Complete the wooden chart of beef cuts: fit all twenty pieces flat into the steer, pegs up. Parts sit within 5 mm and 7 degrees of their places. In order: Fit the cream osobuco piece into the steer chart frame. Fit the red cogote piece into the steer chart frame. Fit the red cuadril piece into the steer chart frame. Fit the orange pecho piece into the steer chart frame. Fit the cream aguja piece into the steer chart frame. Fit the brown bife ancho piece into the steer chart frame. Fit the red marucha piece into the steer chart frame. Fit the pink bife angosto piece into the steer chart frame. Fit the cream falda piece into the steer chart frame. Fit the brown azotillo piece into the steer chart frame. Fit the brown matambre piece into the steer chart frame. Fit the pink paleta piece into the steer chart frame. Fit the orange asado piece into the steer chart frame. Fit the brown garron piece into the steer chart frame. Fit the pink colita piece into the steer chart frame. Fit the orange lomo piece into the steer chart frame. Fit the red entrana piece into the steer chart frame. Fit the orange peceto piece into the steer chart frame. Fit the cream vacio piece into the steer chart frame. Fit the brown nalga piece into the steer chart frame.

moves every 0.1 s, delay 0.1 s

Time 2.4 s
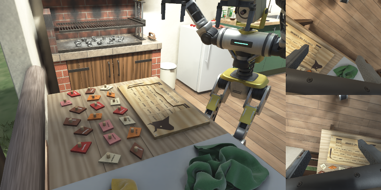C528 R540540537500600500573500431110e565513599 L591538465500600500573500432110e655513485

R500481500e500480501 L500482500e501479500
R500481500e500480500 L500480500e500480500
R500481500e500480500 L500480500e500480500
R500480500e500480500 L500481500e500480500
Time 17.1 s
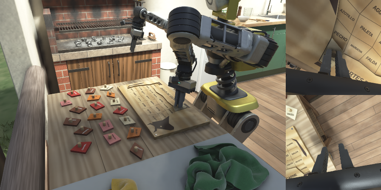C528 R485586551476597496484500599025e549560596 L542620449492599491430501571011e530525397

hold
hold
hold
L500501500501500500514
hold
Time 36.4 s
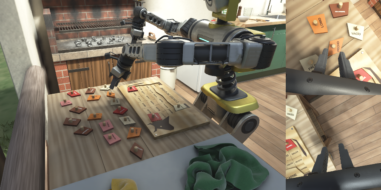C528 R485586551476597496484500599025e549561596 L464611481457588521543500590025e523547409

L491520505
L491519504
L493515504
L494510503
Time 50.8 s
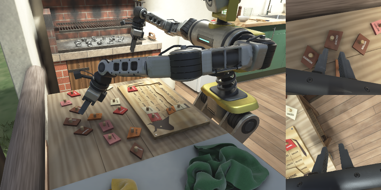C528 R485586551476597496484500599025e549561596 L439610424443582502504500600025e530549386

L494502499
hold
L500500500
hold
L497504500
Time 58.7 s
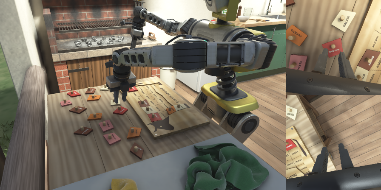C528 R485586551476597496484500599025e549561596 L477611445488597522587499550025e532541382

L497521505
L497520504
L498517503
L499511502
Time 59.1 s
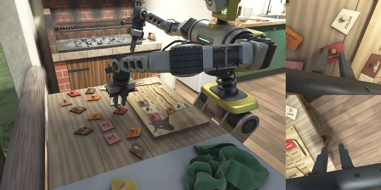C528 R485586551476597496484500599025e549561596 L476619447488597522586499550025e531546385

L499506501
hold
hold
L500499500499500501482
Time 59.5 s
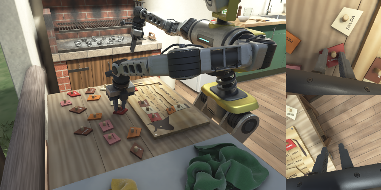C528 R485586551476597496484500599025e549561596 L475622447488597522587499550025e530548386

hold
L500500501500500500500
hold
hold
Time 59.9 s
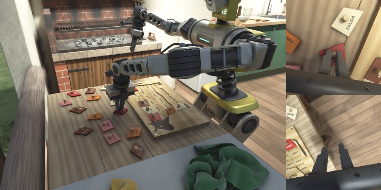C528 R485586551476597496484500599025e549561596 L475622447487597521586500550011e530547386

hold
L503489500500499500500
L506478500500497500500
L515470502500491500500e506474493
L525470504500486500500
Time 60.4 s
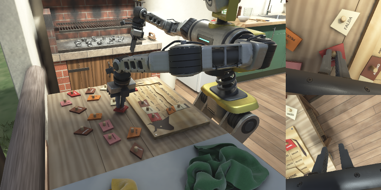C528 R485586551476597496484500599025e549561596 L476617447487597521585500552011e531544385

L532479504500483500500
L534490504500482499500
L535497505500481499500
L535500505500480500500
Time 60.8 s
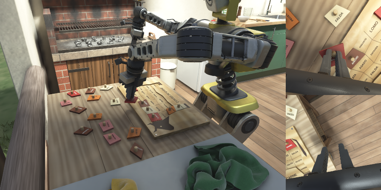C528 R485586551476597496484500599025e549561596 L489608449482597517571501571011e535533381

L535500505500480500500
L534500505500481499500
L534500505500481499500
L535500505500481500500e499487511
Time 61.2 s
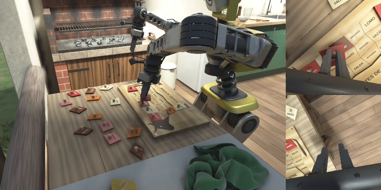C528 R485586551476597496484500599025e549561596 L504608451478597511547500588011e536527381

L535501505500480500500
L534504504500481499500
L530509504500483499500
L524515504500486500500
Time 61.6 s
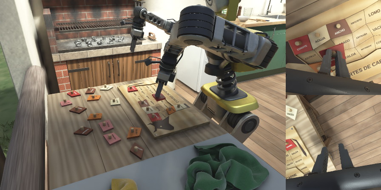C528 R485586551476597496484500599025e549561596 L520609453476597505520501598011e535523386

L514518502500492500500
L505517501
L500511500
hold
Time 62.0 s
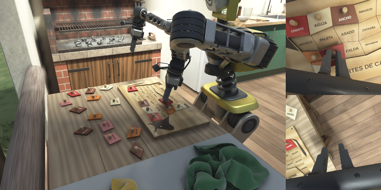C528 R485586551476597496484500599025e549561596 L526616454475597501507501600011e531527391

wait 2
L500500500
L500502500e500498503
L500504500
L500505500
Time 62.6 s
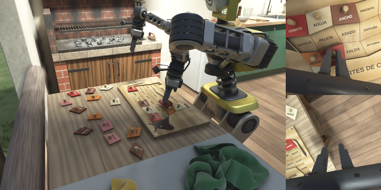C528 R485586551476597496484500599025e549561596 L526617454475597501508501600011e531528392

L500505500
L501505500
L502504500
L502503500
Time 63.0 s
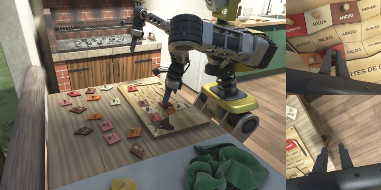C528 R485586551476597496485500599025e549561596 L526619454475597501508501600011e530529393

L501502500
hold
hold
L500500500500499500514
hold
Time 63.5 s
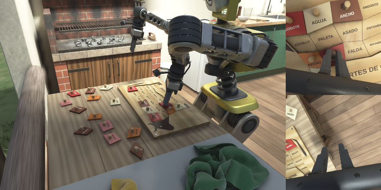C528 R485586551476597496484500599025e549561596 L527620454475597501508500600011e530530393

hold
hold
L499495499
L498486497
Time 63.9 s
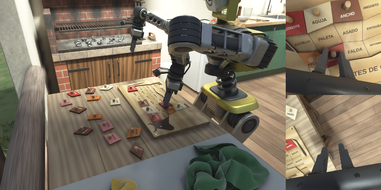C528 R485586551476597496484500599025e549561596 L527620454475597501507500600025e530530393

L492480490500501500500
L483478480500501501500
L474483471500501502500
L469492465500501502500e522494467
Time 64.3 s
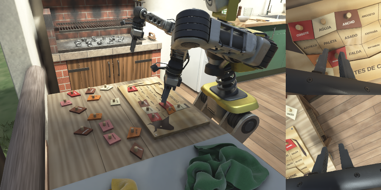C528 R485586551476597496484500599025e549561596 L523612450475597501508501600025e535524386

L467498462500501502500e522499469
L466500462500502503500e521503472
L466500462500502503500e519505475
L466500462500501503500e517506479
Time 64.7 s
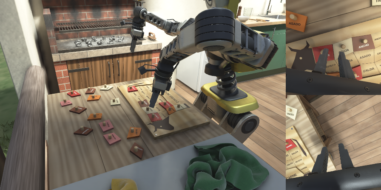C528 R485586551476597496484500599025e549561596 L509610434471596502510500600025e544524372

L466500462500501503500e515507482
L466500462500501503500e513508485
L466500462500501503500e510508488
L467501463501502502500e508508490
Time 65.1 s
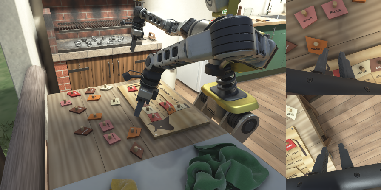C528 R485586551476597496484500599025e549561596 L494610417467594503511500599025e551527364

L469500465501502502500
L473500470500501502500
L479500477500501502500
L485501483500501502500
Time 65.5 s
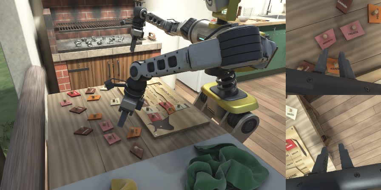C528 R485586551476597496484500599025e549561596 L481611402465594505514500599025e554531360

L491502489
hold
hold
hold
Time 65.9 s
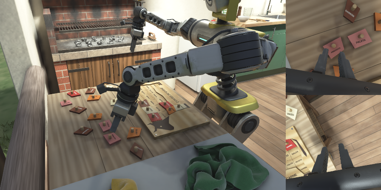C528 R485586551476597496484500599025e549561596 L476611397464593506514500599025e554533360

hold
L497508501
L493516501
L492520501
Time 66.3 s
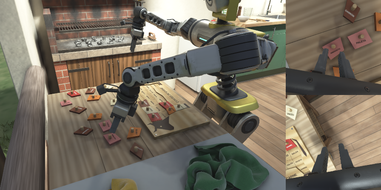C528 R485586551476597496484500599025e549561596 L475613397464593505514500599025e553533360

L492519501
L493516501
L495511501
L498506501
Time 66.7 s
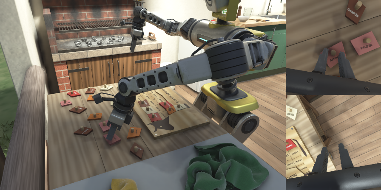C528 R485586551476597496484500599025e549561596 L472621398464593505514500599025e549538362

hold
hold
L500499500500500500483
hold
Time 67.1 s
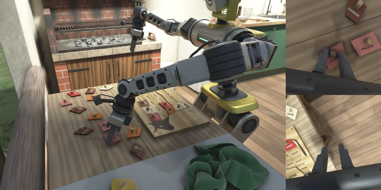C528 R485586551476597496484500599025e549561596 L472622398464593505514500599024e548539363

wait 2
L500500500500500500497
hold
L500500500500500500497
L500500500500500500497
L500500500500500500497
L500498500500500500497
L501489502500500500497
L502479506500500500497e503485501
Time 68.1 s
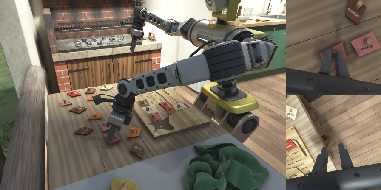C528 R485586551476597496484500599025e549561596 L472621398464593505514500599011e548539363

L506470517500501500497
L510468530500501500497
L513479542500502500500
L516492550500502500497
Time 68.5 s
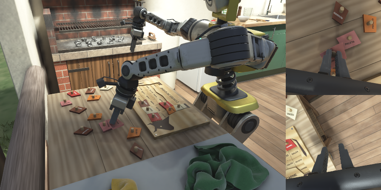C528 R485586551476597496484500599025e549561596 L475609407463593506515500599011e549531364

L517499552500502500497
L517500553500503500497
L517500553500503500497e481491528
L517500553500502499497
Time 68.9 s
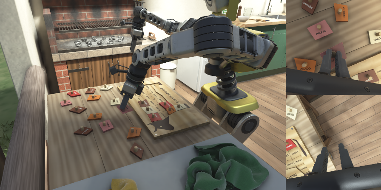C528 R485586551476597496485500599025e549561596 L482608430464593507519500598011e543527372

L517500553500502499497
L518500553500503500497
L518501552500503500497
L517502551501502500497e485499539
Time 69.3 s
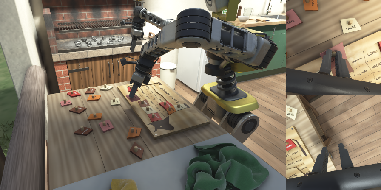C528 R485586551476597496484500599025e549561596 L490608454464593508523501597011e534525387

L514508544501502500497
L511515534500502500497
L506519519500501500497
L502518506500500500497
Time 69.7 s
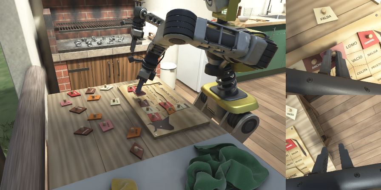C528 R485586551476597496484500599025e549561596 L496612471464593509526500597011e528527403

L499511499500500500497
L500504499501500500497
L500500500501500500497
L500499500500500500497
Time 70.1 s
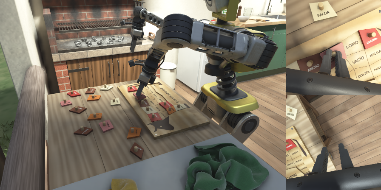C528 R485586551476597496484500599025e549561596 L496617471464593509525500597011e527530404

hold
L500501500
L500503500500500500497
L500505500500500500497
L500505500
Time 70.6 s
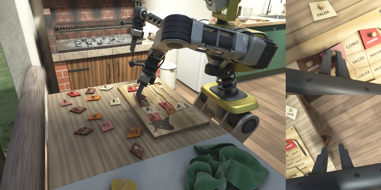C528 R485586551476597496484500599025e549561596 L496617471464593509525500597011e527530405

L500505499
L500505498
L499504498500500500497
L499502498
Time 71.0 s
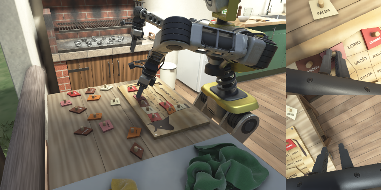C528 R485586551476597496484500599025e549561596 L496619471464593509525500597011e526532405

hold
L500501499500500500497
hold
hold
L500500500500500500515
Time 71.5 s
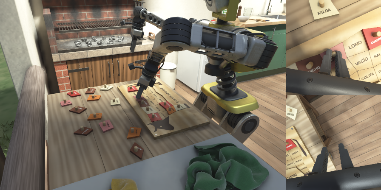C528 R485586551476597496484500599025e549561596 L496620470465593510525500597010e526532404

hold
hold
hold
L499498500
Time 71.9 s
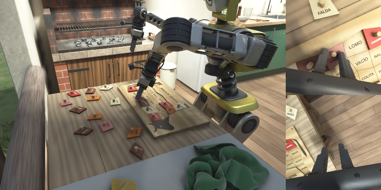C528 R485586551476597496484500599025e549561596 L496620470465593510525500597025e526532404

L498492500
L495485499
L486480496
L475479493500501500500e504490495
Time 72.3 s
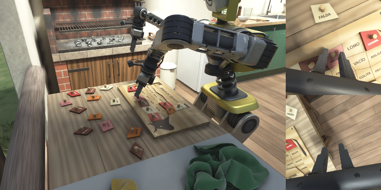C528 R485586551476597496484500599025e549561596 L494615470465593510526500597025e527530403

L467486491500502500500
L463495490
L465500491500501500500
L471501493500502501500
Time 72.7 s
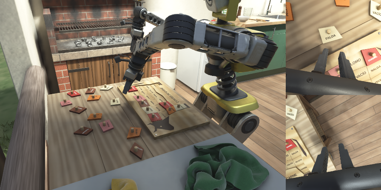C528 R485586551476597496484500599025e549561596 L479610466465593510527500596025e528530401

L479501495
L486501496
L493501498
hold
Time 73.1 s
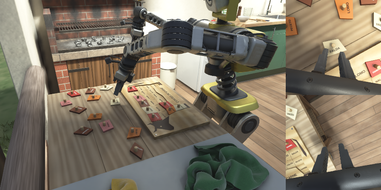C528 R485586551476597496484500599025e549561596 L471611464465593511529500596025e527533401

hold
hold
L497508501
L493516502
L492520502
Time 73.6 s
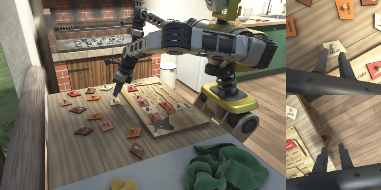C528 R485586551476597496484500599025e549561596 L470613464464593511529500596025e526535402

L492520502
L494516502
L496511502
L498506501
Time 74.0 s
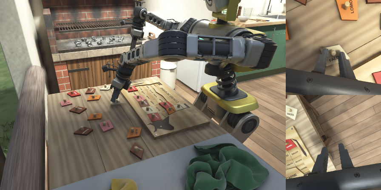C528 R485586551476597496484500599025e549561596 L467621465464593511529500596025e524541405

hold
hold
L500500499500500500482
hold
hold
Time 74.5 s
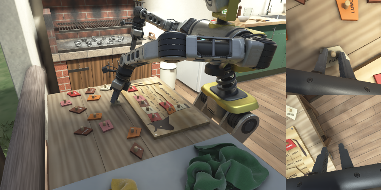C528 R485586551476597496484500599025e549561596 L467622465464593511529500596020e524542405

hold
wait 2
L501490500
L504480501
L514472501
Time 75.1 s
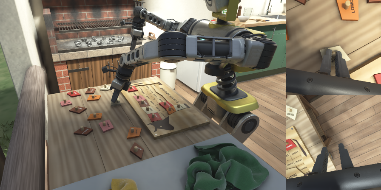C528 R485586551476597496484500599025e549561596 L467620465464593511529500596011e524541405

L525470501500499500500
L536477501499498500500e509471491
L544488502500498499500e508476494
L548496502500497499500e508479495
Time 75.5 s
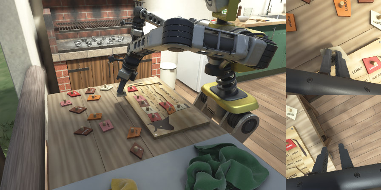C528 R485586551476597496484500599025e549561596 L477609466464593510528500596011e527530401

L550499502e506485498
L550501502500498500500e505487499
L549501502500497500500
L549502502500497499500
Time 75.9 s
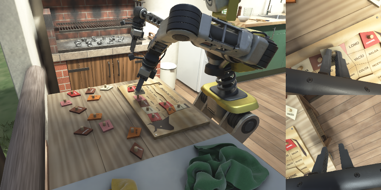C528 R485586551476597496484500599025e549561596 L498608467463593509524500597011e530523399

L547503502500498499500
L538510501500498500500
L527517501e495505514
L514519501
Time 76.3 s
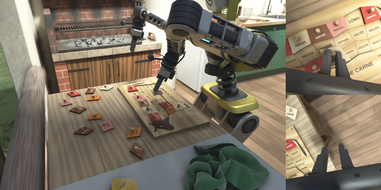C528 R485586551476597496484500599025e549561596 L518610467463593508521500598011e530521402

L504516500
L500509500
L500503500
hold
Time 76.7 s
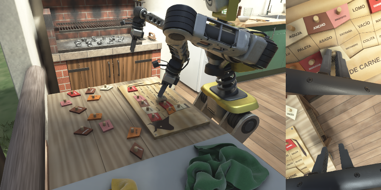C528 R485586551476597496484500599025e549561596 L521616467463593507520500598011e528524405

L500500500
hold
L500501500
L500503500
L500505500
L500506500
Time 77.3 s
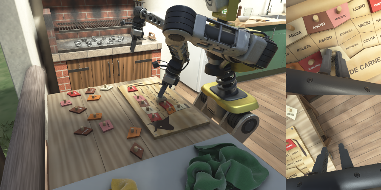C528 R485586551476597496484500599025e549561596 L522617467463593507520500598011e528525405

L501505500
L502504500
L502503500
L501502499
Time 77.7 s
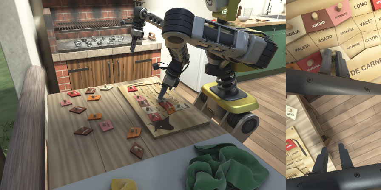C528 R485586551476597496484500599025e549561596 L522619467463593507520500598011e527527406

L501501499
hold
hold
L501500500499500499514
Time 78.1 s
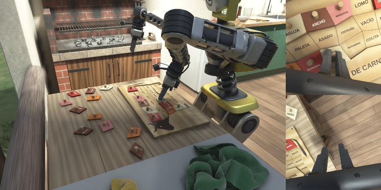C528 R485586551476597496484500599025e549561596 L522620467463593508520500598011e527527406

hold
L500500500500500500500
L499500500
L499495499
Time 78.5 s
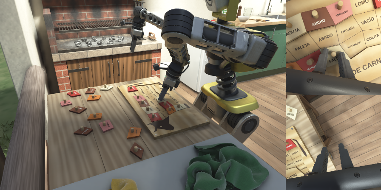C528 R485586551476597496484500599025e549561596 L523620467464593507520501598025e527527406

L499486497500499500500
L497480487500498500500
L493478474500497499500e516479470
L489483462500496498500e520482461
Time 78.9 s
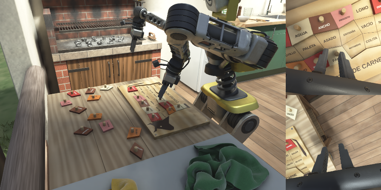C528 R485586551476597496484500599025e549561596 L521614463464593506518501598025e529523402

L487492455500495498500e521491457
L486499451500494498500e523497457
L486500450499494498500
L487500451499494497500
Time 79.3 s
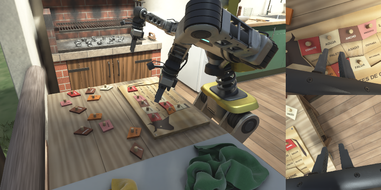C528 R485586551476597496484500599025e549561596 L516610443466594504511500599025e539518384

L486500451500493497500
L486500451500493498500e529512462
L486500451499494498500e530521461
L487500450499494498500e530521467
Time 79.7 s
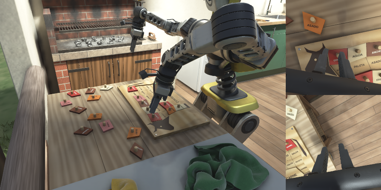C528 R485586551476597496484500599025e549561596 L510610422470595500501500600025e551521367

L486500450500494498500e530520472
L486500451500494498500e527519477
L487500451499494498500
L487500455499495498500
